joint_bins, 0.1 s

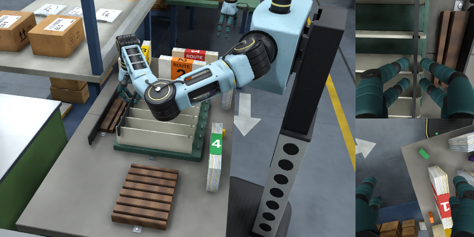R joints 80 99 -71 137 98 -95 -51, 312 -344 182, 0 0 -100, 0 100 0, 112, tips 19 -66 131, 19 66 131, -19 66 131, -19 -66 131. L joints 60 45 -60 96 -109 100 60, 494 217 85, -2 -1 -100, 96 27 -3, 15, tips 19 16 131, 19 -15 131, -19 -16 131, -19 16 131. Torso joints 735. Base. Camera -83 1088 811, 32 -71 -62, -91 -42 2

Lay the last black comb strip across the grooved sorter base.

128 128 128 128 128 128 128 255 128 128 128 128 128 128 128 128 128 128 128 128 134 123 128 115 127 130 121 35 128 128 128 128 128 128 128 128 128 128 128 128 128 128 128 128
